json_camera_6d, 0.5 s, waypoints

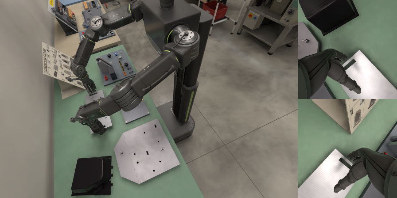R -423 -47 1012, 33 91 26, -22 -20 95, 81, tips 13 -10 103, 18 89 104, 3 90 105, -11 90 102, -24 88 86. L -317 161 853, -15 -4 99, -36 -93 -10, 81, tips 13 10 103, 18 -89 104, 3 -90 105, -11 -90 102, -24 -88 86. Base. Camera 1701, -11 -57 -82
{"right": {"position": [-0.423, -0.047, 1.012], "rotation": [-0.918, 0.373, -0.138, -0.223, -0.196, 0.955], "gripper": 0.081, "thumb": [0.013, -0.010, 0.103], "index": [0.018, 0.089, 0.104], "middle": [0.003, 0.090, 0.105], "ring": [-0.011, 0.090, 0.102], "little": [-0.024, 0.088, 0.086]}, "left": {"position": [-0.317, 0.161, 0.853], "rotation": [-0.921, 0.368, -0.127, -0.358, -0.929, -0.098], "gripper": 0.081, "thumb": [0.013, 0.010, 0.103], "index": [0.018, -0.089, 0.104], "middle": [0.003, -0.090, 0.105], "ring": [-0.011, -0.090, 0.102], "little": [-0.024, -0.088, 0.086]}, "base": [0.000, 0.000, 0.000]}

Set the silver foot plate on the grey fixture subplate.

{"right": {"position": [-0.418, -0.034, 1.008], "rotation": [-0.919, 0.369, -0.139, -0.224, -0.197, 0.954], "gripper": 0.081, "thumb": [0.013, -0.010, 0.103], "index": [0.018, 0.089, 0.104], "middle": [0.003, 0.090, 0.105], "ring": [-0.011, 0.090, 0.102], "little": [-0.024, 0.088, 0.086]}, "left": {"position": [-0.321, 0.154, 0.865], "rotation": [-0.921, 0.368, -0.130, -0.357, -0.929, -0.096], "gripper": 0.081, "thumb": [0.013, 0.010, 0.103], "index": [0.018, -0.089, 0.104], "middle": [0.003, -0.090, 0.105], "ring": [-0.011, -0.090, 0.102], "little": [-0.024, -0.088, 0.086]}, "base": [0.000, 0.000, 0.000]}
